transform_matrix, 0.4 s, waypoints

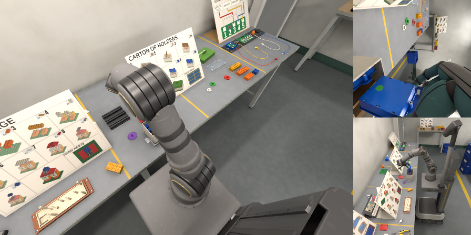R 341 -109 947, -66 -7 -75, 3 -100 6, 36, tips 14 6 104, 13 73 105, 5 36 58. Base. Head -40 55. Camera -5 112 1467, 44 -37 -82, -64 -77 0
matrix: 0.750 0.026 -0.661 0.341 -0.023 -0.998 -0.065 -0.109 -0.661 0.065 -0.748 0.947; gripper: 0.036; thumb: 0.014 0.006 0.104; index: 0.013 0.073 0.105; middle: 0.005 0.036 0.058
base: 0.000 0.000 0.000
head: -0.698 0.958

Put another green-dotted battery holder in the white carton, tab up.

matrix: 0.753 0.024 -0.657 0.341 -0.042 -0.996 -0.084 -0.107 -0.656 0.091 -0.749 0.927; gripper: 0.022; thumb: 0.014 0.010 0.104; index: 0.013 0.068 0.105
